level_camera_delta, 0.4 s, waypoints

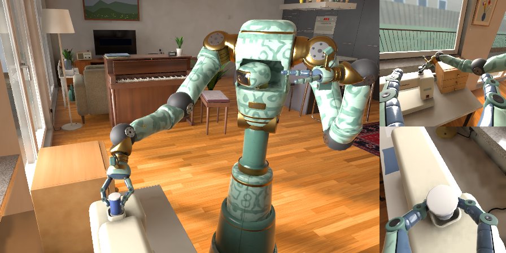R -165 399 535, 2 66 -75, -100 0 -3, 21, tips 0 -16 96, 0 16 96. L 250 123 671, -100 7 0, 0 -3 100, 83, tips 0 50 96, 0 -49 97. Camera 1447, 1 36 93, 100 -2 0

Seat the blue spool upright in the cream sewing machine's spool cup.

R500505500500500500485t500516493i500476489 L500500500
